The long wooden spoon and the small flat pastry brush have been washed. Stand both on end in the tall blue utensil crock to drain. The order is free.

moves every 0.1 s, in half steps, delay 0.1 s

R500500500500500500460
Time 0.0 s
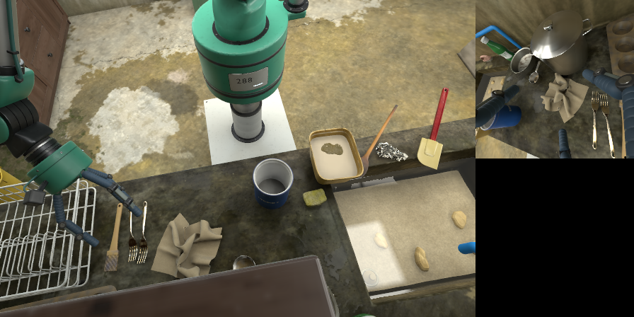C563 R423642285552571453435496424128e440498391

R495502505500498504460
R487506512499492512460
R478512519498486520500
R471518526499482526460
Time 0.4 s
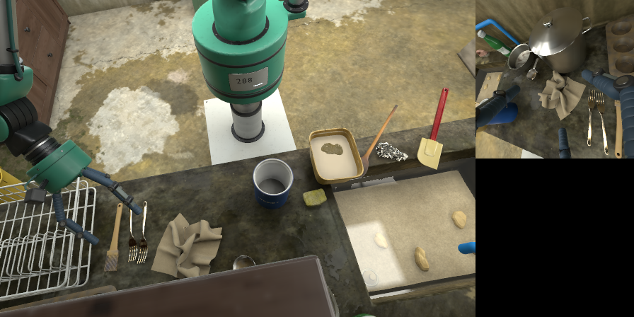C563 R420643288548575455440491420106e441498392

R467520528500480530460
R467518528498480532460
R467518528498480532460
R467520530500480532460
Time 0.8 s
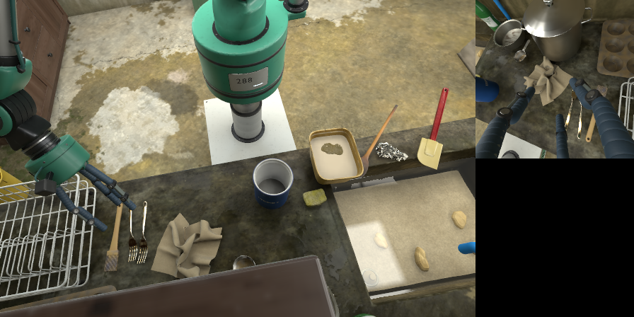C563 R412648294536584460457477413052e442496395

R465520530500480532500
R465520530500480534500
R462524533500480534500
R460526533500478532500
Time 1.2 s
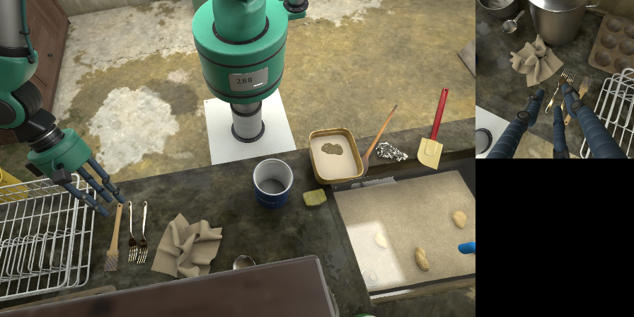C563 R403653301519591464481467408036e445494398

R452532540500480532500
R445542549498480532500
R443546549499484526500
R445548549500490518500
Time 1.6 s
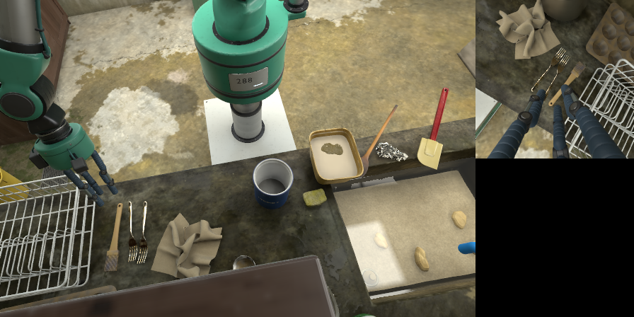C563 R391662311505593464501464407036e443496400

R454542540499494512500
R467530528501496508500
R482516516
hold
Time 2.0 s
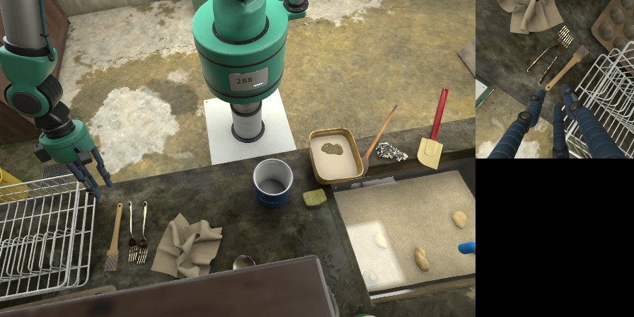C563 R385668316503593464505464407036e439499401

hold
R500500500
hold
R500510496
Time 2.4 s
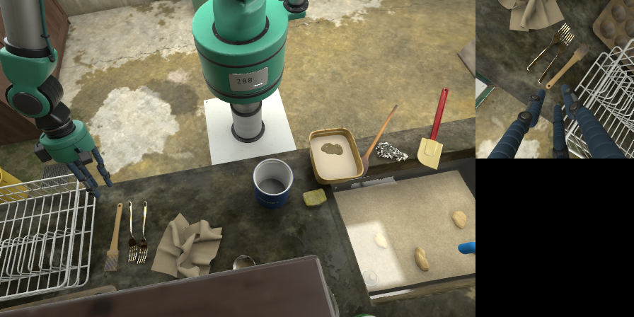C563 R385668316502593464505464407036e439499401

R500524486
R501544476
R502558469
R502560468
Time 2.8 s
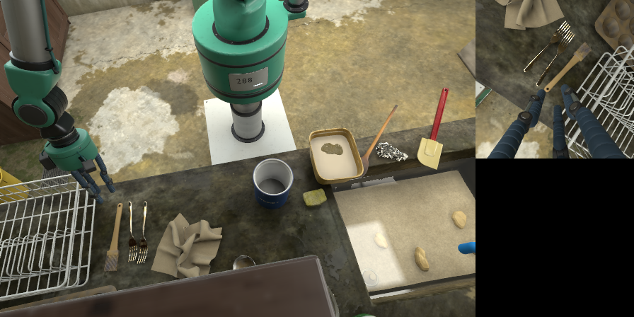C563 R386677312502594465505465407036e435505394

R501554472498500502500
R499540478
R500530484
R501516490
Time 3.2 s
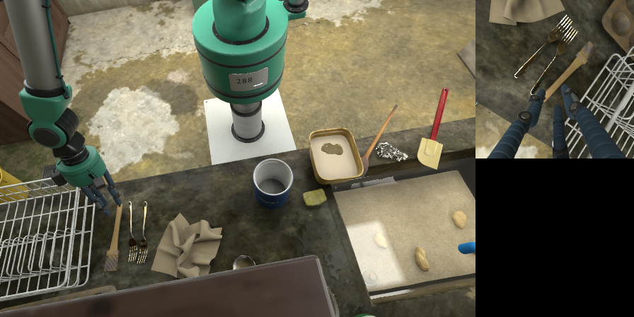C563 R386686307502593464505464407036e432512388

hold
hold
hold
hold
R499512494
